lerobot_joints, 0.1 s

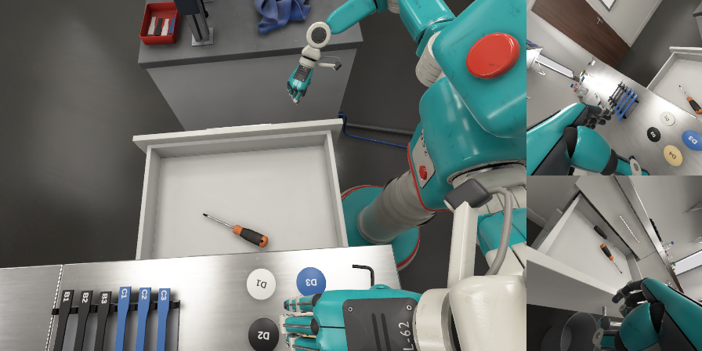R joints 96 90 -111 105 132 -38 -71, 316 -250 134, 9 15 -99, 56 81 17, 11, tips 11 16 72, 11 45 73, 4 29 49, -7 27 43, -14 26 39. L joints 162 32 -102 34 101 -108 3, 350 250 556, 0 0 -100, -100 0 0, 63, tips 10 8 81, 14 -69 82, 3 -70 83, -8 -70 80, -19 -69 68. Torso joints 196. Camera 390 235 816, 5 -37 -93, -100 5 -8
{"right_j1.pos": 96.4, "right_j2.pos": 90.0, "right_j3.pos": -111.0, "right_j4.pos": 105.4, "right_j5.pos": 132.4, "right_j6.pos": -37.6, "right_j7.pos": -71.0, "right_grip.pos": 17, "right_thumb_x.pos": 11.1, "right_thumb_y.pos": 16.3, "right_thumb_z.pos": 72.5, "right_index_x.pos": 11.2, "right_index_y.pos": 45.4, "right_index_z.pos": 72.7, "right_middle_x.pos": 4.4, "right_middle_y.pos": 28.7, "right_middle_z.pos": 49.3, "right_ring_x.pos": -6.8, "right_ring_y.pos": 26.7, "right_ring_z.pos": 43.2, "right_little_x.pos": -14.3, "right_little_y.pos": 25.7, "right_little_z.pos": 39.0, "left_j1.pos": 162.4, "left_j2.pos": 31.6, "left_j3.pos": -102.3, "left_j4.pos": 34.5, "left_j5.pos": 101.3, "left_j6.pos": -108.4, "left_j7.pos": 2.5, "left_grip.pos": 100, "left_thumb_x.pos": 9.9, "left_thumb_y.pos": 7.6, "left_thumb_z.pos": 81.3, "left_index_x.pos": 13.9, "left_index_y.pos": -69.4, "left_index_z.pos": 82.1, "left_middle_x.pos": 2.6, "left_middle_y.pos": -69.8, "left_middle_z.pos": 82.7, "left_ring_x.pos": -8.3, "left_ring_y.pos": -70.3, "left_ring_z.pos": 80.2, "left_little_x.pos": -18.6, "left_little_y.pos": -68.6, "left_little_z.pos": 67.6, "t1.pos": 196.3}

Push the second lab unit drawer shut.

{"right_j1.pos": 87.6, "right_j2.pos": 84.3, "right_j3.pos": -114.1, "right_j4.pos": 96.7, "right_j5.pos": 148.6, "right_j6.pos": -31.8, "right_j7.pos": -91.2, "right_grip.pos": 17, "right_thumb_x.pos": 11.1, "right_thumb_y.pos": 15.8, "right_thumb_z.pos": 72.5, "right_index_x.pos": 11.3, "right_index_y.pos": 45.7, "right_index_z.pos": 72.1, "right_middle_x.pos": 4.4, "right_middle_y.pos": 28.8, "right_middle_z.pos": 48.5, "right_ring_x.pos": -6.9, "right_ring_y.pos": 27.0, "right_ring_z.pos": 42.9, "right_little_x.pos": -13.7, "right_little_y.pos": 25.6, "right_little_z.pos": 38.3, "left_j1.pos": 162.4, "left_j2.pos": 31.6, "left_j3.pos": -102.3, "left_j4.pos": 34.5, "left_j5.pos": 101.3, "left_j6.pos": -108.4, "left_j7.pos": 2.5, "left_grip.pos": 100, "left_thumb_x.pos": 9.9, "left_thumb_y.pos": 7.6, "left_thumb_z.pos": 81.3, "left_index_x.pos": 13.9, "left_index_y.pos": -69.4, "left_index_z.pos": 82.1, "left_middle_x.pos": 2.6, "left_middle_y.pos": -69.8, "left_middle_z.pos": 82.7, "left_ring_x.pos": -8.3, "left_ring_y.pos": -70.3, "left_ring_z.pos": 80.2, "left_little_x.pos": -18.6, "left_little_y.pos": -68.6, "left_little_z.pos": 67.6, "t1.pos": 196.3}
